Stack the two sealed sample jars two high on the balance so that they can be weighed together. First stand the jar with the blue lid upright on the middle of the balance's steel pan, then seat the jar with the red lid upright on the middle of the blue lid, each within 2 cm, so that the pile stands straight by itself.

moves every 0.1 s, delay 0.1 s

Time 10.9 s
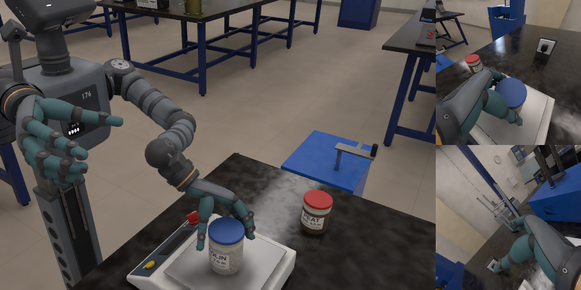C531 R462560351597520486488491401096t515488623i521606624m504606625r487607622l472604602e367591364 L506638382516582445404500472094t515508624i521399625m504399625r487399622l472399604e476616466

L499488507t500503499i500498499m500496500r500496500l499497499
L500477513t500505499i500496499m500494500r500494500l499496498
L507469522500499499500
L515468530500497500500
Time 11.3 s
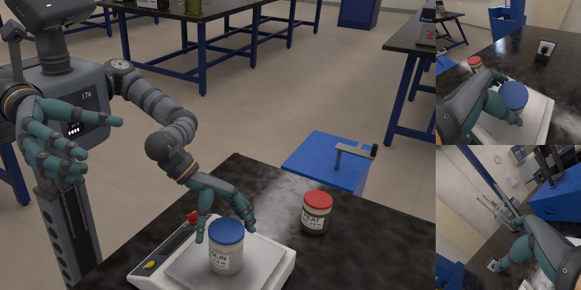C531 R462560351597520486488491401096t515488623i521606624m504606625r487607622l472604602e367591364 L506633384516582445404500471096t515510624i521397625m504396626r487395622l472398604e478615468

L525474535499495500500e516489520
L532483537499493499500e515493523
L535492538499491499500e512498522
L537498537499489500500e510499521
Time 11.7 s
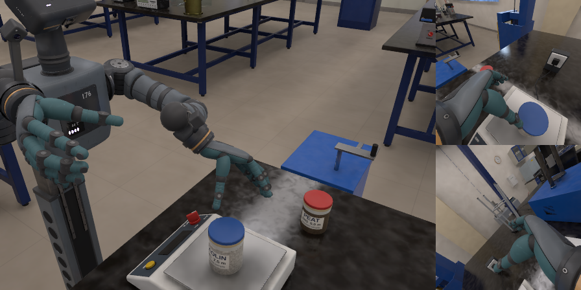C531 R462560352597520487488491401096t515488623i521606624m504606625r487607622l472604602e367591364 L517622398521581446407500464096t515513623i521395624m504393625r487393622l471396602e484611477

L538503536499489500500
L538506534499489499500
L538509534499488499500
L538512534499488499500
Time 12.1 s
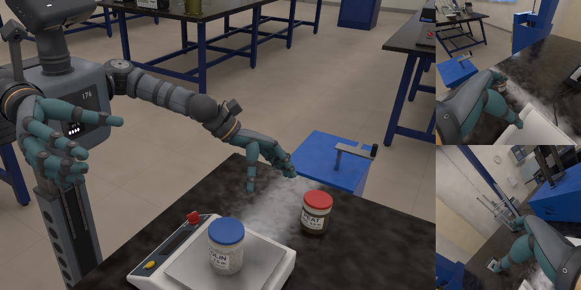C531 R462560351597521487488491401096t515488623i521606624m504606625r487607622l472604602e367591364 L534622413530581449414500450096t515512623i521395624m504393625r487393622l471396602e488612486

L537517533499489499500
L536521532499489499500e502503512
L532525530499491499500
L528526527499492499500
